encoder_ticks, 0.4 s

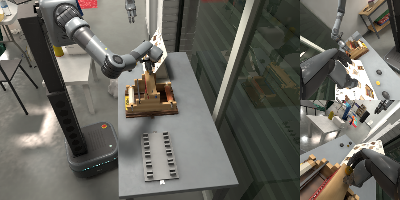R joints 27 59 -49 105 86 -51 -49, 492 -169 210, 1 -1 -100, 14 99 -1, 35, tips 17 21 124, 26 72 125, 6 73 125, -13 40 67. L joints 40 77 -39 105 120 -71 -72, 513 237 390, 7 -8 -99, 16 98 -7, 52, tips 17 -12 124, 27 -81 125, 6 -81 125, -13 -40 66. Torso joints 900. Base. Camera 43 -1276 1105, 27 66 -70, 93 -38 0
2361,2718,1486,3243,3025,1462,1496,35,17,21,124,26,72,125,6,73,125,-13,40,67,2504,2920,1600,3248,3412,1245,1227,52,17,-12,124,27,-81,125,6,-81,125,-13,-40,66,900,0,0,2048

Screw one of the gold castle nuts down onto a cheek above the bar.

2533,2575,1428,3011,3182,1092,941,35,17,20,124,26,73,125,6,73,125,-13,40,67,2503,2921,1601,3248,3413,1246,1226,52,17,-13,124,27,-81,125,6,-81,125,-13,-40,66,900,0,0,2048
